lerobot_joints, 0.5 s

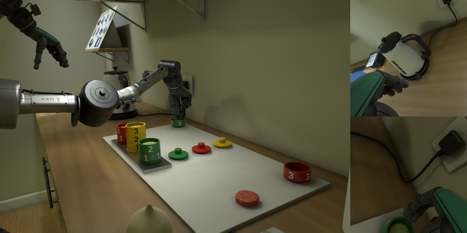R joints 82 27 -35 41 49 -70 -11, 738 -329 53, 0 -1 -100, 98 18 -1, 53, tips 13 9 124, 21 77 126, 6 76 126, -10 41 59, -22 40 54. L joints 121 29 -74 107 81 -102 75, 453 21 272, 0 0 -100, -100 0 0, 96, tips 15 12 123, 21 -106 124, 4 -106 125, -13 -107 122, -28 -104 102. Torso joints 223. Base. Camera -148 -856 305, 83 51 -24, 51 -86 -4
{"right_j1.pos": 82.0, "right_j2.pos": 26.7, "right_j3.pos": -34.8, "right_j4.pos": 40.8, "right_j5.pos": 48.8, "right_j6.pos": -69.7, "right_j7.pos": -11.1, "right_grip.pos": 55, "right_thumb_x.pos": 13.0, "right_thumb_y.pos": 8.7, "right_thumb_z.pos": 124.0, "right_index_x.pos": 21.3, "right_index_y.pos": 76.8, "right_index_z.pos": 126.3, "right_middle_x.pos": 6.0, "right_middle_y.pos": 75.7, "right_middle_z.pos": 125.7, "right_ring_x.pos": -9.7, "right_ring_y.pos": 41.4, "right_ring_z.pos": 59.3, "right_little_x.pos": -21.7, "right_little_y.pos": 40.4, "right_little_z.pos": 53.8, "left_j1.pos": 121.5, "left_j2.pos": 29.0, "left_j3.pos": -73.6, "left_j4.pos": 106.6, "left_j5.pos": 80.7, "left_j6.pos": -102.4, "left_j7.pos": 74.8, "left_grip.pos": 100, "left_thumb_x.pos": 15.1, "left_thumb_y.pos": 12.0, "left_thumb_z.pos": 123.1, "left_index_x.pos": 21.1, "left_index_y.pos": -105.7, "left_index_z.pos": 124.2, "left_middle_x.pos": 4.0, "left_middle_y.pos": -106.2, "left_middle_z.pos": 125.3, "left_ring_x.pos": -12.5, "left_ring_y.pos": -106.9, "left_ring_z.pos": 121.6, "left_little_x.pos": -28.1, "left_little_y.pos": -104.4, "left_little_z.pos": 102.2, "t1.pos": 223.0, "forward.pos": 0.0, "left.pos": 0.0, "turn_left.pos": 0.0}

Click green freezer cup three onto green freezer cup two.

{"right_j1.pos": 81.9, "right_j2.pos": 26.7, "right_j3.pos": -34.7, "right_j4.pos": 40.8, "right_j5.pos": 48.8, "right_j6.pos": -69.7, "right_j7.pos": -11.1, "right_grip.pos": 63, "right_thumb_x.pos": 13.0, "right_thumb_y.pos": 6.5, "right_thumb_z.pos": 124.2, "right_index_x.pos": 20.6, "right_index_y.pos": 81.7, "right_index_z.pos": 126.2, "right_middle_x.pos": 4.3, "right_middle_y.pos": 80.7, "right_middle_z.pos": 125.7, "right_ring_x.pos": -9.8, "right_ring_y.pos": 41.5, "right_ring_z.pos": 59.2, "right_little_x.pos": -21.5, "right_little_y.pos": 40.4, "right_little_z.pos": 53.7, "left_j1.pos": 121.5, "left_j2.pos": 29.0, "left_j3.pos": -73.6, "left_j4.pos": 106.6, "left_j5.pos": 80.7, "left_j6.pos": -102.4, "left_j7.pos": 74.7, "left_grip.pos": 100, "left_thumb_x.pos": 15.1, "left_thumb_y.pos": 12.0, "left_thumb_z.pos": 123.1, "left_index_x.pos": 21.1, "left_index_y.pos": -105.7, "left_index_z.pos": 124.2, "left_middle_x.pos": 4.0, "left_middle_y.pos": -106.2, "left_middle_z.pos": 125.3, "left_ring_x.pos": -12.5, "left_ring_y.pos": -106.9, "left_ring_z.pos": 121.6, "left_little_x.pos": -28.1, "left_little_y.pos": -104.4, "left_little_z.pos": 102.2, "t1.pos": 223.0, "forward.pos": 0.0, "left.pos": 0.1, "turn_left.pos": 0.0}
